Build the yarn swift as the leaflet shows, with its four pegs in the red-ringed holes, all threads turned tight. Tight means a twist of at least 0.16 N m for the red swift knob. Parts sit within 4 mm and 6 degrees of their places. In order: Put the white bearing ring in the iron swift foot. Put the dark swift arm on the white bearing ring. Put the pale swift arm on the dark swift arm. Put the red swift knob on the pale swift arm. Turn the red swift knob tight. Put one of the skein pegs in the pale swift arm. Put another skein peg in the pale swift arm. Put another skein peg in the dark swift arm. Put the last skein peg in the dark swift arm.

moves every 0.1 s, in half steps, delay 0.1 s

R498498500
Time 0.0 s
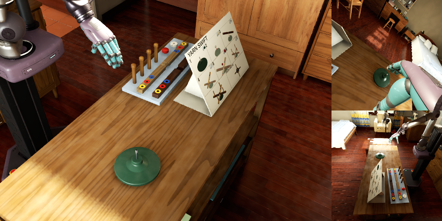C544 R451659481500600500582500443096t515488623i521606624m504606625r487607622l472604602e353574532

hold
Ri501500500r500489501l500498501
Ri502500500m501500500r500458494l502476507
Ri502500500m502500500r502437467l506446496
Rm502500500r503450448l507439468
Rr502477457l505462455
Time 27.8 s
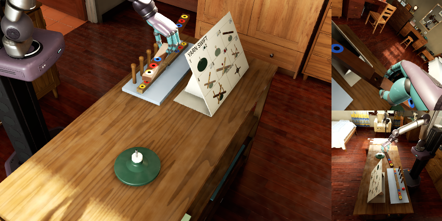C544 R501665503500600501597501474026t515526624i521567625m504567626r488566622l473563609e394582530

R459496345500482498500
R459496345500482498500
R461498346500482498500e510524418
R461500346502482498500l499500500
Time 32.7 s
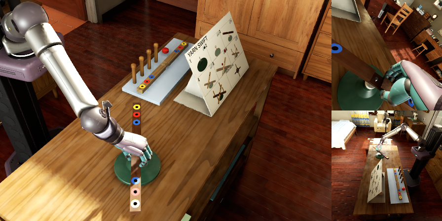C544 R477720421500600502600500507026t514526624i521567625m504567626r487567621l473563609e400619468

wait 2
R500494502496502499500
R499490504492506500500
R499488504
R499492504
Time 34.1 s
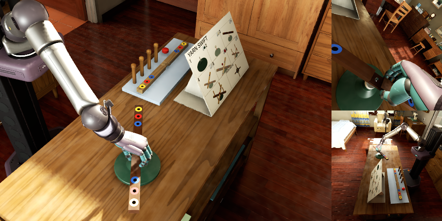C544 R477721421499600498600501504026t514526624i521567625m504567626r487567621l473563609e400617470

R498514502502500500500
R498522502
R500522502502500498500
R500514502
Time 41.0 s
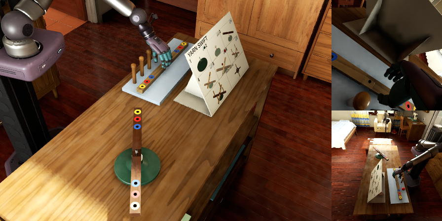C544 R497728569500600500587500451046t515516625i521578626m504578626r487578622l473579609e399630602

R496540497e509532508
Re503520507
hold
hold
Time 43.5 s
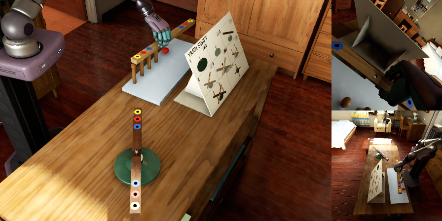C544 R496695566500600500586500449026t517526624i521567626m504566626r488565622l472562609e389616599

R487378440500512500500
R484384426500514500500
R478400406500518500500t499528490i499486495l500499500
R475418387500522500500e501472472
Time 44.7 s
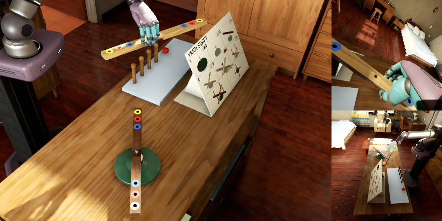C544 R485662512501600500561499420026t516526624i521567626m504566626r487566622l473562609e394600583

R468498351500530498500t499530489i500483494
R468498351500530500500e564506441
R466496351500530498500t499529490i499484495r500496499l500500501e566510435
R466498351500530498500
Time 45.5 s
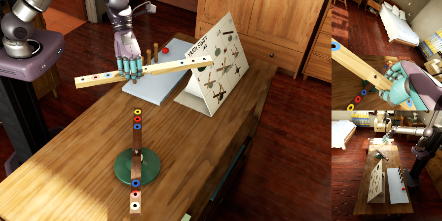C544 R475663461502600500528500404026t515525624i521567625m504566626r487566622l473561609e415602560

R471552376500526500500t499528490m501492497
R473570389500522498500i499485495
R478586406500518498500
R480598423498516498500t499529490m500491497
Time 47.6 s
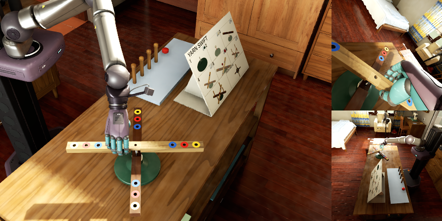C544 R467712426499600499505499400026t515525624i521566625m504567626r487567622l472562609e439629534

R497526504
R498518502
hold
hold
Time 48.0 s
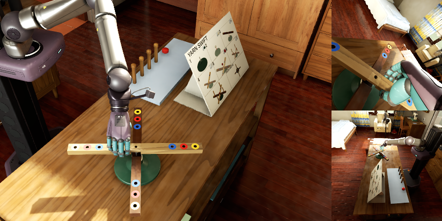C544 R467717428497600498507498400026t515525624i521566625m504567626r487567622l472562609e439631534

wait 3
R498500498
R498502498500502498500
R498512498
R498520500
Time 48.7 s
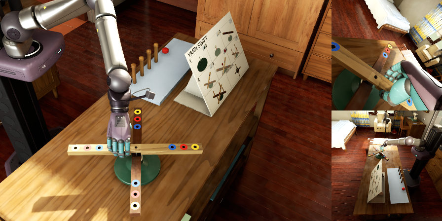C544 R467718428497600498507498400026t515525624i521566625m504567626r487567622l472562609e440631534

R498526500
R498524500
R498516500
R498506500
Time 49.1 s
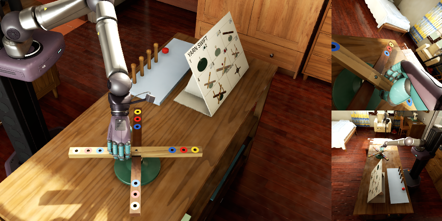C544 R467722428497600498506498400026t515525624i522566625m504567626r487567622l472562609e440634533

hold
hold
R498494502502500502500
R498488502503500505500
R498486500
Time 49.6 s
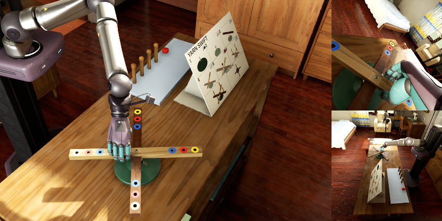C544 R467723428497600498506498400026t515525624i522566625m504567626r487567622l472562609e441634533

R498490500
R498498500
R498504500
R498508500t501528490i499485495r501495498l501500500
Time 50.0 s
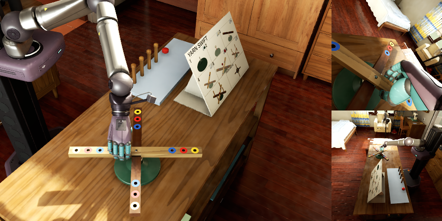C544 R467721428495600499506500400026t515525624i522566625m504567626r487567622l472562609e440634533

R498508500
hold
hold
Rt501530489i499484495m500491496r500496499
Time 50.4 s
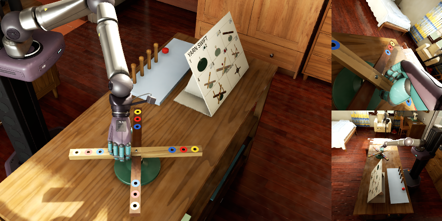C544 R467723428495600499507499400026t515525624i521566625m504567626r488567621l473562609e441634533

hold
hold
hold
R496504499499498496500t501531489i500483495l499500500e502506500
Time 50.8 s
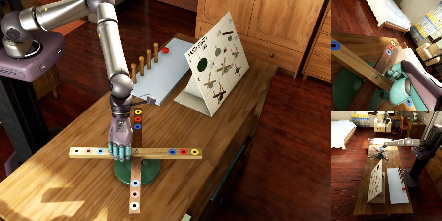C544 R467723428495600499507500400026t515525624i521567625m504567626r487566621l473562609e441635533

R496512499500498492500e501500496
Rm501490496e500500498
R498506500499498496500t501530489
hold
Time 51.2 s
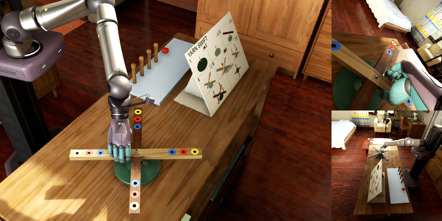C544 R467725428498600499507499400026t515526624i521567626m504567626r487566621l473561609e441635533

hold
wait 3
Rt501529490i499484495m500491497l501500500
R498498502
hold
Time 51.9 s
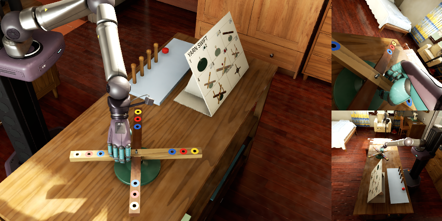C544 R467725428498600498508499400026t515525624i521567626m504567626r487566621l473562609e441635533

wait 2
R498500500t500515496i500492498m500495498r500498499
Rt499500500i500499500m500499500r500499500
Rt500498500i500502500m500502500r500502500l500502500
Rt500496500i500504500m500504500r500505500l500504500
Rt500491499i500510499m500511499r500507500l499514500
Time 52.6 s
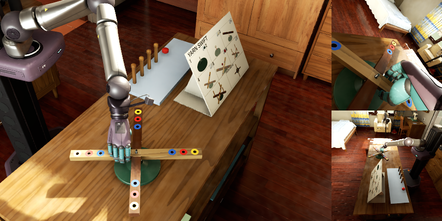C544 R467725428499600498508498400029t515524625i521568626m504567626r487567621l473561609e441635533

Rt500488499i500514499m500513499r500512500l500513501
R498498500t500492500i500509500m500509500r500510500l500513500
Rt500497500l500510500
Ri500499500
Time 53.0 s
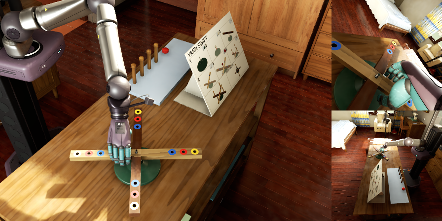C544 R467725428499600498508499400053t515513624i521581625m504580625r487579621l473576610e441635533

Ri500499500
R498486500
R498464500
R499432504
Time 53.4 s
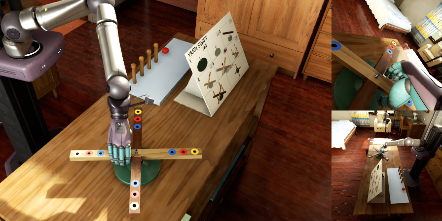C544 R467725428499600498508499400053t515513624i521580625m504581626r487581621l473583610e441635533

R499406514500496500500
R505396536500484500500
R509402567502470500500
R516422597502458500500
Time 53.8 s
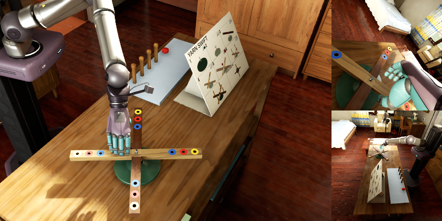C544 R468714430499600498509498400053t515513624i521580625m504581626r487581621l473583610e437626536

R519444620502448500500
R523466633502440500500
R525480641502436500500
R527490646502436500500
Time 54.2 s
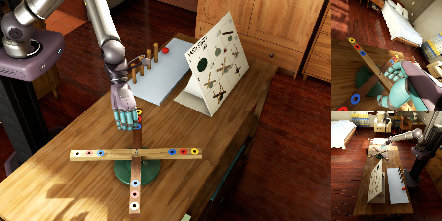C544 R471701446499600499534499406053t515513624i521580625m504581626r487581621l473583610e425607544

R526496648502434500500
R526498648502434500500
R526498648502434500500
R526498648502434500500
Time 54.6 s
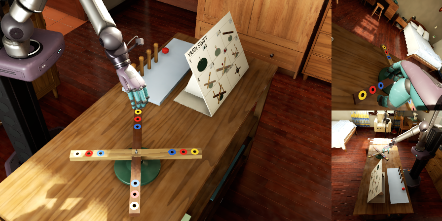C544 R476699471499600499567500426053t515513624i521580625m504581626r487581621l473583610e409592544

R526498648502434500500
R526498648502434498500
R526496648502434498500e470482464
R526496648502434498500e484490466
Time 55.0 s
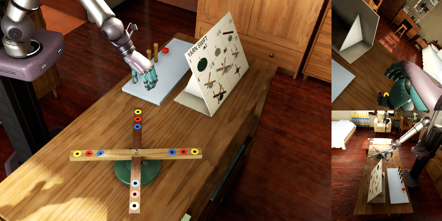C544 R481699500499600499593501462053t515513624i521580625m504581626r487581621l473583610e400585538

R526498650502434500500e496498471
R526498648502434500500e508502469
R526498648502434500500e517508475
R528498648502434498500e526514481
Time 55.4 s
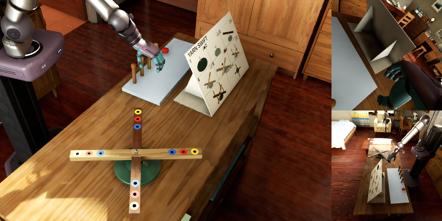C544 R486699526499600499600501501053t515513624i521580625m504581626r487581621l473583610e398584533

R526500650504434501500
R526498648502434500500
R526498648502434500500
R526498648502434498500
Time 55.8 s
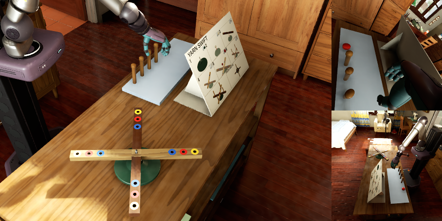C544 R491699552499600499592501539053t515513624i521580625m504581626r487581621l473583610e403587531

R527500646502436498500
R525506643502436498500
R524514641502438500500
R523526635502440500500e572570538
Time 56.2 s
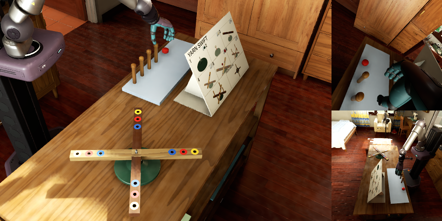C544 R495699574500600499573501568053t515513624i521580625m504581626r487581621l473583610e413594534

R520540626502444500500e573580545
R517556609502452498500
R515574591502460498500
R510580563502472498500
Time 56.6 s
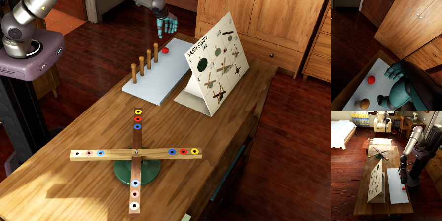C544 R500706600499600499542501591053t515513624i521580625m504581626r487581621l473583610e425606541

R505576538500484498500
R501554516500492498500
R497530504
R498510500
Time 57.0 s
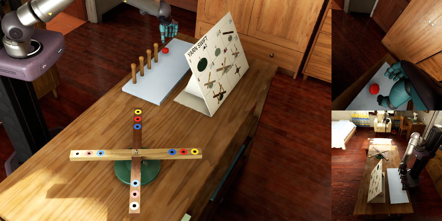C544 R502719608500600500530500596053t515513624i521580625m504581626r487581621l473583610e433618545

hold
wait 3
R496496497
hold
hold
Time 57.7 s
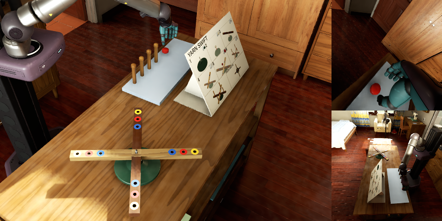C544 R502721609500600500529500596053t515513624i521580625m504581626r487581621l473583610e433619545

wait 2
Rt500498501i500504501m501501500r500499500
Rt500490501i501511501m501507500r500487496l501493499
Rt500482501i502520500m502517501r501469480l504470492
Rt500479499i502519499m502522500r503462456l507457470
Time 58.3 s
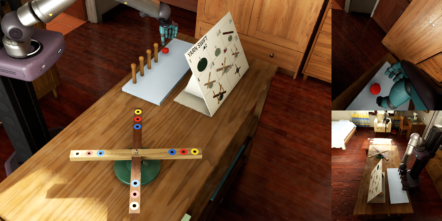C544 R502720608500600500529500596065t515506625i521588627m504585626r487572619l473578609e433619544

Rt500485498m502518499r503475453l504467456
Ri501505498r502492468l502488464
Rl500500480
Rm500501500
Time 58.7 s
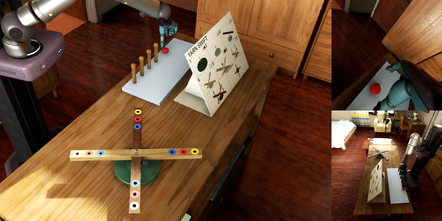C544 R502720608500600500529500596096t515488623i523602625m507606625r490540569l478539565e433619544

R498502498t500510501i500497500m500494500r500500498l500500496
R498518498t500516502i500491500m500488500l500500498
R496538497t500515501m500488500
R496554497t500512500i501495498m500488500
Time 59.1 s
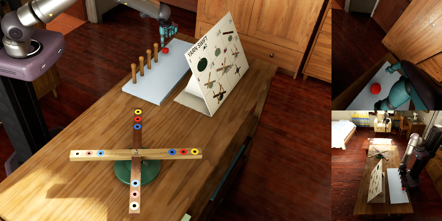C544 R502722608500600500529500596081t515500625i523594627m507598625r490540566l478539560e433620544

R496560497t500510500i501493499m500488500
R498556498t500506500i500490500m500488500
R496548497t500505500i500495500m500495500
R498532498i500496500m500496500
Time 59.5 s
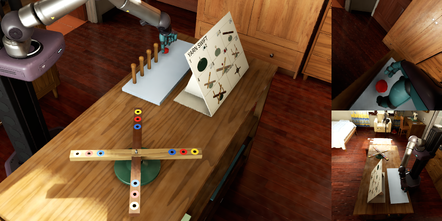C544 R501732608500600500529500596058t515511625i524584626m507583625r490540566l479539560e436626544

Ri500499500
Rt501513498i499492499m500492498r500500498l500500498
Rt500505500i500497500m500497500r499500500l501500500
Rt500498500m500501500
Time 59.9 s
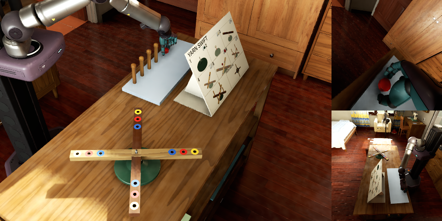C544 R502735608500600500529500596050t515515624i523581625m506580625r490540565l478539559e438629544

Rt499502501i501495501m500496501r500500501l500500501
Rt499509500i500488500m500488500
Ri500488500
Rt501509498i499495499m500496499l500500499
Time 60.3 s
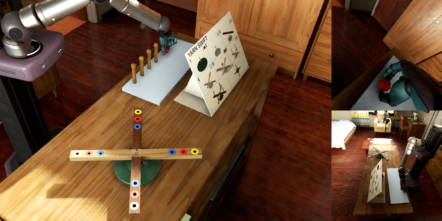C544 R502735608500600500529500596033t515523625i524571626m507571625r490540566l478539560e438629544

Rt502522493i499491497m499492496r500500497l501500497
Rt504535487i498484495m499485494
R496494499t504535486i498481494m499483493r500500497l501501497
R496474499t504535486i497480494m500481493r500500497l501500498
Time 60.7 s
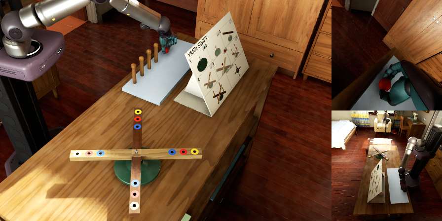C544 R502735608500600500529500596028t515527624i524570625m506570625r490540563l479539557e438629544

R496448497r500500497l500500498
R497416493t503533487i498481495m500483494r500500497l500500498e475448503
R497396485t503530488i498484495m499485494r500500497l500500498e467434500
R494384470500502500500t502527491i498486497m499488496l500501498
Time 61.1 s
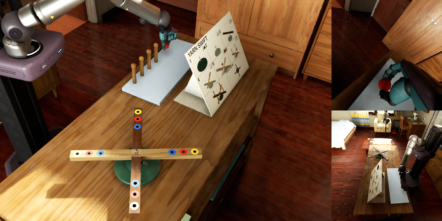C544 R501728608500600500529500596028t515526624i524569625m507569625r490540560l479540555e436624544

R493384452t502523493i498489497m499489496r500501498l500501498
R488394424t502520494i499490497m500490497
R486410404500502502500t502518495i499490497m500491497r499501498l500501499
R484430383t501516496i499491498r499501499l500501499
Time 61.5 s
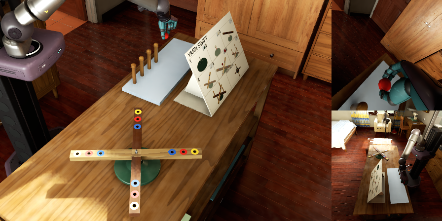C544 R500707599500600500530500595028t515526624i524569625m506569625r491541558l479541552e428611540

R482452370500502500500t502519495i498490498
R480470362500504500500t502522493i498489497m500490496r500502499
R479484355t502523493m500489496e469474431
R480494353i498488497e472482433
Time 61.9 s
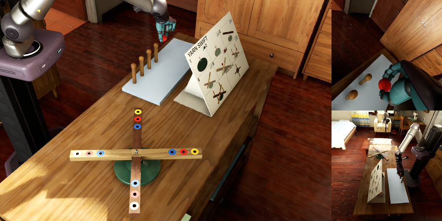C544 R498699577500600500532500595029t515526624i524569625m506569625r490542556l478542551e421602527

R480498351500502500500t502525492m499488496e474488436
R480498351500504502500t503526492i498487497
R478498349
R478498351500504500500m500488496
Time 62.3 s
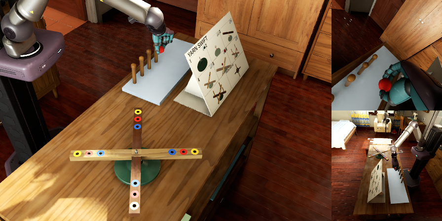C544 R495699551500600500534500594028t515526624i524569625m506569625r490543556l478542551e416599516

R478500351500504500500t502524492
R480498351
R480498349500504500500t502522493i499488497m500489496
R480498349e488514449
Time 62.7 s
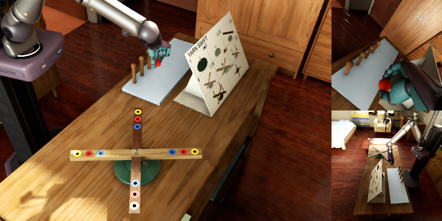C544 R492699526500600500536500593028t515526624i524569626m506569625r490543556l478542551e412599505

R478500351500504500500i498489497
R480498351t502521494i498489497m500490497
R478500351500504502500
R480500351
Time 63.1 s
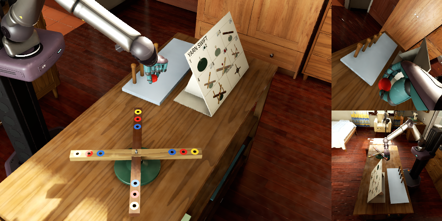C544 R488699500500600500538500593028t515526624i524569625m506569625r490543556l478542551e409601496

R480500351500504500500
R480498351
R480500353500504500500
R479502355
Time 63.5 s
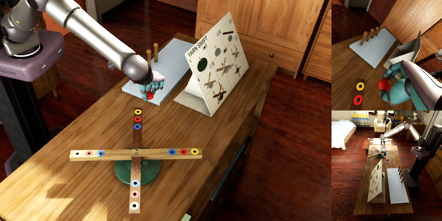C544 R485699474500600501539499592028t515526624i524569625m506569625r490543556l478542551e408607485

R479506357498504500500
R480510362498504500500
R481516366
R483526377
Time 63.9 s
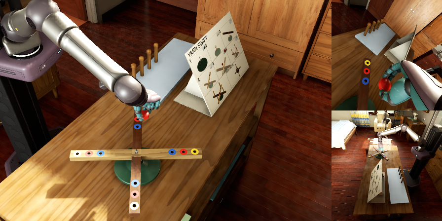C544 R482700450500600500541500591028t515526624i524569625m506569625r490543556l478542551e408618475

R485538389500502500500
R487546420
R490546449
R494532478498502500500
